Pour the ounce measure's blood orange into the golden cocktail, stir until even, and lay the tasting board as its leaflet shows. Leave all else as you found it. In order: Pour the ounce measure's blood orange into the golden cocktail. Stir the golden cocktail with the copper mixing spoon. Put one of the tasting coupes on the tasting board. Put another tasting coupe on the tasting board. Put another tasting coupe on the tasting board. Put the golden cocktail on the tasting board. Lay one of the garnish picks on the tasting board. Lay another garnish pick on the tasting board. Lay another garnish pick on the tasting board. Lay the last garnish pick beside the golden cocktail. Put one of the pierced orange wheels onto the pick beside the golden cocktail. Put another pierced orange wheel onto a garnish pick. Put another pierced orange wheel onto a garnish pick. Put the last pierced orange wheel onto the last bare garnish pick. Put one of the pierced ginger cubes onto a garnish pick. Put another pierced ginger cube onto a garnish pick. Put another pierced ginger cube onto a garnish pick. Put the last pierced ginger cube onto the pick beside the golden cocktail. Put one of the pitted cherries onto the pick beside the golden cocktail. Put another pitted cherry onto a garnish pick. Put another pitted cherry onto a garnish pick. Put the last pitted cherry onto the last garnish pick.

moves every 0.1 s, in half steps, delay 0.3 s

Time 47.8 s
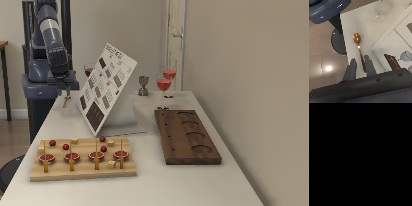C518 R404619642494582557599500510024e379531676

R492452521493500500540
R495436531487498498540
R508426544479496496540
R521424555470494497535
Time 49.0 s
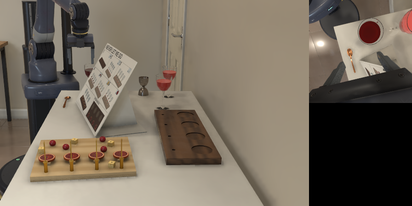C518 R422589670498600508598500520088e370501723

R570484556471494489500
R563488549476494491500
R553494543480496493500
R544498535488498495500
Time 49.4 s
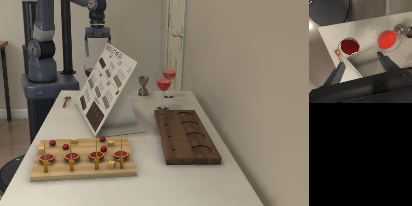C518 R439584684505598481597500525088e367499734

R532502523494498497500
R522502513
R509502507
R501500502
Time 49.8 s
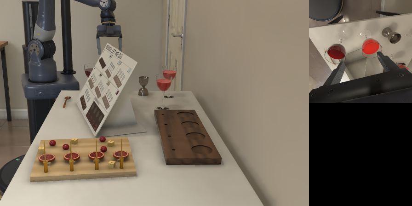C518 R449584691508595470596500527088e370499736

hold
hold
hold
hold
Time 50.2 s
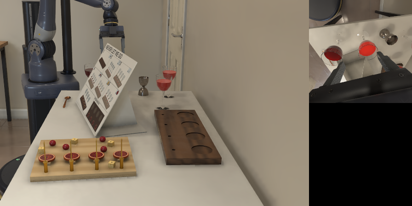C518 R451584692509595470596500527088e371499735

R496500498
hold
hold
hold
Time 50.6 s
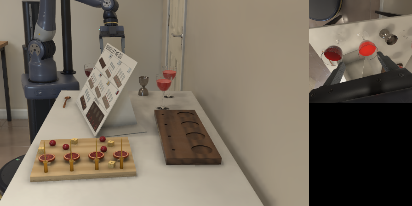C518 R451584692509595470596500527088e371499735

R499494498
R499484498e500486500
R497472499e502470499
R497460499e500460500
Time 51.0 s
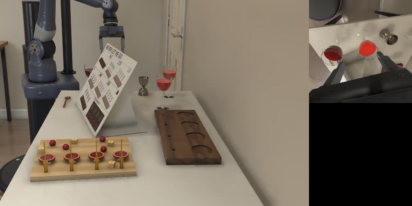C518 R451584691509595470596500527088e371499735

R497450499e498458501
R497446499e497458502
R498450501e498458501
R498458501e500458500
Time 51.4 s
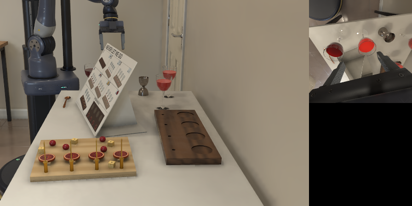C518 R451576691509595470596500527088e371492735

R497460499e502458499
R497458499e502458499
R497460499e502458499
R497458499e502458499
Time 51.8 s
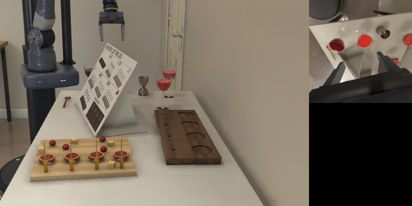C518 R451566691509595470596500527088e370483736

R497456499e500458500
R497458499e500458500
R497468499e503460498
R497482499e506472499
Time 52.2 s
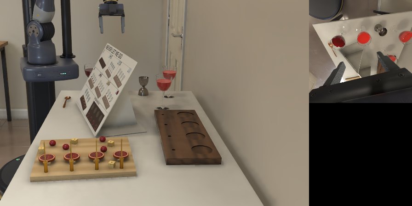C518 R451557691509595470596500527088e370473736

hold
hold
hold
hold
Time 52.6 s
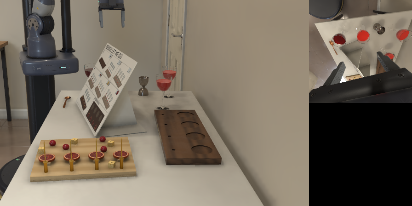C518 R451552691509595470596500527088e371467735

hold
B500497503
B501487512
B503474525
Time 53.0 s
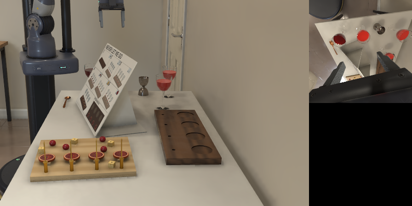C518 R451552691509595470596500527088e371467735

B506461537
R496498497 B507451547
B508444555
B509441558
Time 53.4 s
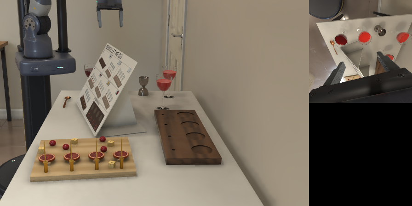C518 R446552694511595471594500534088e363467732

B510439559
B509442557
B508449551
B506458541
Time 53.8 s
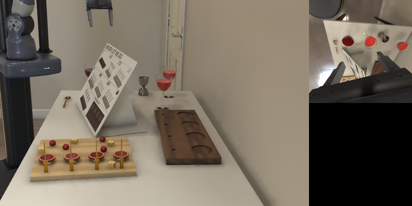C518 R434552698516595473587500549088e346467721

B504469530
B502482517
B501493507
B504495507
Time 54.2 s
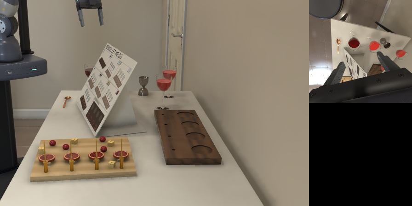C518 R424552699519595475580500560088e335467712

B509489515
B515481524
B520475532
B525470540
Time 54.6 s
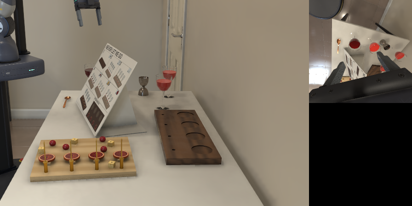C518 R424552700520595476578500563088e334467709

B530465547
B534459554
B538455559
B541453563
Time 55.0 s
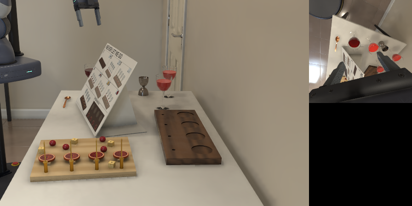C518 R424552697522595478570500571088e333467696

B543450567
B544448570
B546447572
B547447572
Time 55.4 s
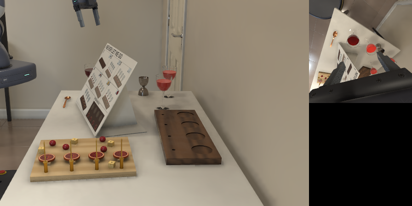C518 R425552694526595483555500583088e336467675

B547447572
B544449569
B542451566
B540453563
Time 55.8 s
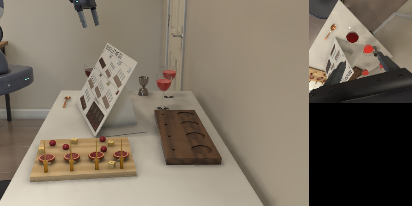C518 R427552690529595489536500593088e344467653

B538456559
B533461552
B528466546
B524471538
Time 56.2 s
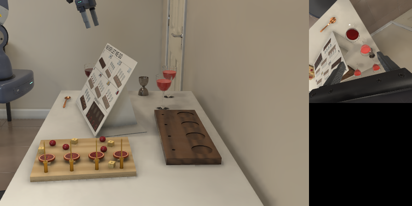C518 R429552687531595495518500598088e355467635

B519477530
B513483522
B508490513
hold
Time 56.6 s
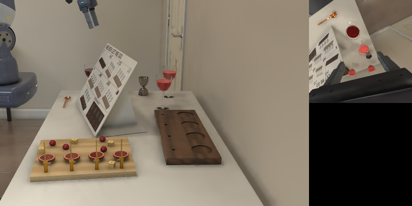C518 R431552686531595498506500600088e363467625

hold
hold
hold
hold
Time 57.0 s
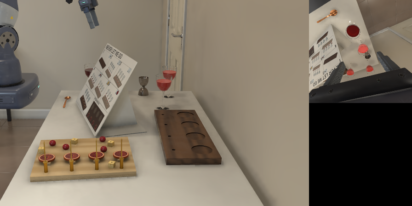C518 R431552686531595499503500600088e365467624

E497500
E482500
E454501
E420501
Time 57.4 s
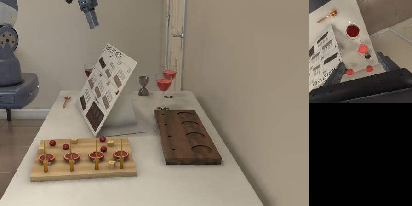C518 R431552686531595499503500600088e365467624

E389501
E367501
E357502
E359502
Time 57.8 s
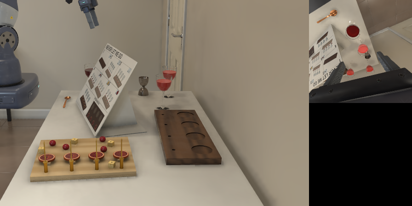C518 R431552686531595499503500600088e365467624

E374502
E401501
E436500
hold
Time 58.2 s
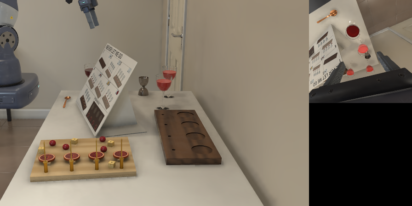C518 R431552686531595499503500600088e365467624

hold
hold
hold
hold
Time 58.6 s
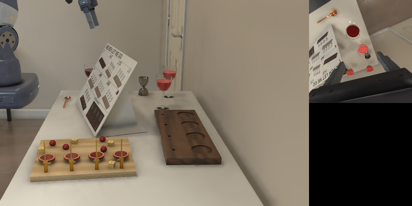C518 R431552686531595499503500600088e365467624

hold
R506488493
R517478489
R543482474500502500500
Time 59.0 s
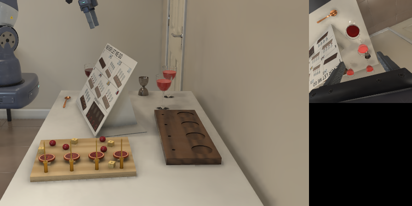C518 R431552686531595499503500600088e365467624

R572494460500506500500
R593514447500512500500
R602528442500516500500
R603538441500516500500
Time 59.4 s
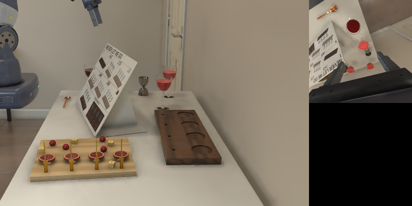C518 R440549681531595498505500600088e367468623

R603544441499518498500
R602548442499518498500
R602552442499518498500
R602556442499518498500
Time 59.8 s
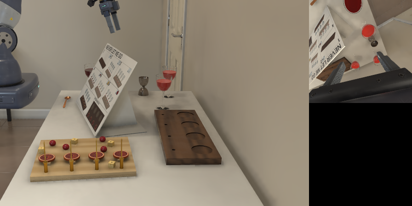C518 R462557669530595495518500598088e380471626

R598558443499518498500
R596560444501518497500
R595560447501518497500
R591562448499518498500
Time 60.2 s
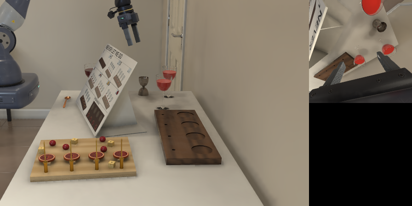C518 R484569656529595490531500595088e397480628

R586564450499518498500
R570560459500514500500
R554554467500508500500
R533540480499504498500
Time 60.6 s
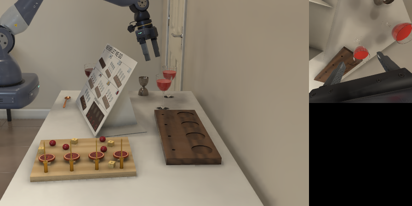C518 R504582645528595487543500590088e414493628

R515526490
R505512496
hold
hold
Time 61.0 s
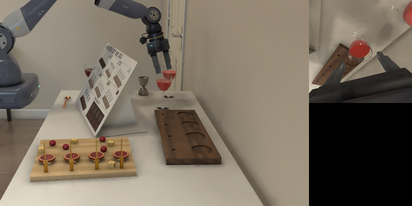C518 R512592640527595485547501588088e422501627

hold
hold
hold
R498498501
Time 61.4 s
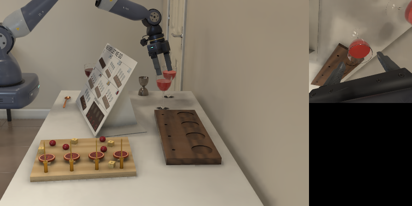C518 R512592640527595485547500588088e422501627

R496496501
hold
hold
hold
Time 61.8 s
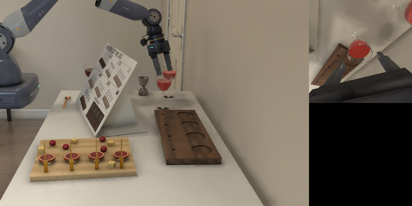C518 R512592640527595485547500588088e422501627

R501514497
R503530497
R503546497
R501552497
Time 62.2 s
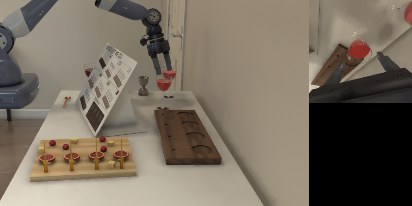C518 R512593640527595485547500588088e423502628

R499546496
R497530497
R497514499
hold
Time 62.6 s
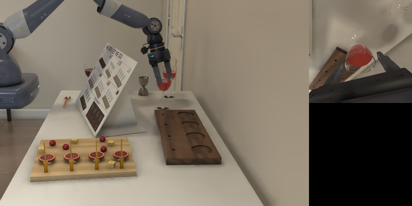C518 R513604640527595485547500588088e426507628

R499498498502500499500
hold
hold
R497498499500500500467
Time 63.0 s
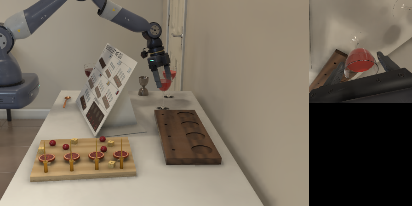C518 R513606640527595486547500588088e427508628

hold
hold
hold
hold
